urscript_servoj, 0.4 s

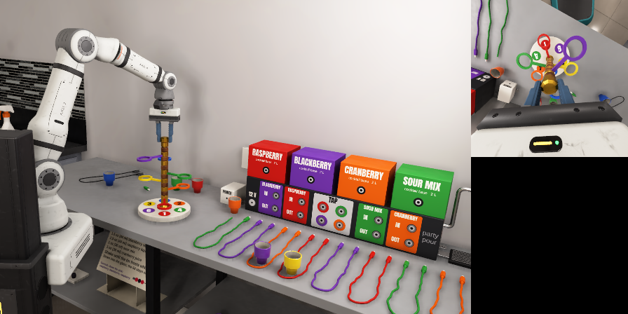R joints 40 16 98 0 66 -35, 445 -319 1165, 0 -1 -100, 8 100 0, 33. Torso joints 558. Base. Camera -1110 -522 1518, 97 -5 -26, -4 -100 5
servoj([0.6907, 0.2743, 1.7119, -0.0029, 1.1500, -0.6122])
rq_move(179)
set_torso([0.558])
set_base([0.000, 0.000, 0.0000])

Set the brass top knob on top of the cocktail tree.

servoj([0.6894, 0.2731, 1.7164, 0.0025, 1.1501, 0.1891])
rq_move(255)
set_base([0.000, 0.000, 0.0003])
